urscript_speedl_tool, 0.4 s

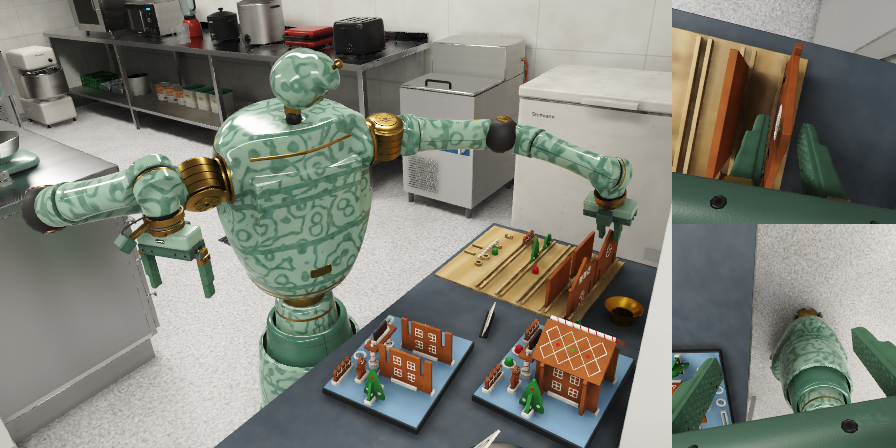R -334 548 848, 0 100 0, -92 0 38, 110. L 636 742 1234, 23 94 25, 74 0 -68, 25. Base. Camera 871, -4 47 88, 100 9 0

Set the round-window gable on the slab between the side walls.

speedl(in_tool([0.000, 0.000, 0.000, 0.00, 0.00, 0.00]), a=5) # right
rq_move(0) # right
speedl(in_tool([0.001, 0.001, 0.001, -0.01, 0.01, 0.00]), a=5) # left
rq_move(210) # left
set_base([0.000, 0.000, 0.000])
